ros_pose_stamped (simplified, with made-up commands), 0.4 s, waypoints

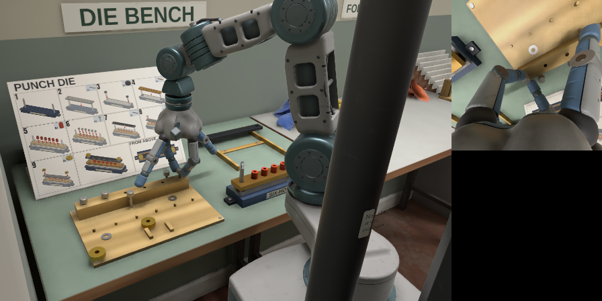R 478 179 64, 0 0 -100, 91 41 0, 10, tips 0 -15 157, 117 0 144, 0 15 157, -117 0 144. Base. Camera -296 411 514, 81 -37 -44, -40 -92 4
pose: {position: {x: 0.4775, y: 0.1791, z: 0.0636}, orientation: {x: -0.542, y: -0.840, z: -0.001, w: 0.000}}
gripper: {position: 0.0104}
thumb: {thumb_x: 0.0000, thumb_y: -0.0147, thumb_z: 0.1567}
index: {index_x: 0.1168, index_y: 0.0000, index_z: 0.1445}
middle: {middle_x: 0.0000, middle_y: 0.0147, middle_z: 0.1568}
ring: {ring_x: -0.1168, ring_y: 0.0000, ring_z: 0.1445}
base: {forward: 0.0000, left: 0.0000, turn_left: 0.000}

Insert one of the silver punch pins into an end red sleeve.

pose: {position: {x: 0.4737, y: 0.1568, z: 0.1162}, orientation: {x: -0.535, y: -0.845, z: -0.002, w: 0.000}}
gripper: {position: 0.0000}
thumb: {thumb_x: 0.0000, thumb_y: -0.0077, thumb_z: 0.1537}
index: {index_x: 0.1053, index_y: 0.0000, index_z: 0.1526}
middle: {middle_x: 0.0000, middle_y: 0.0045, middle_z: 0.1516}
ring: {ring_x: -0.1053, ring_y: 0.0000, ring_z: 0.1526}
base: {forward: -0.0001, left: 0.0000, turn_left: 0.001}
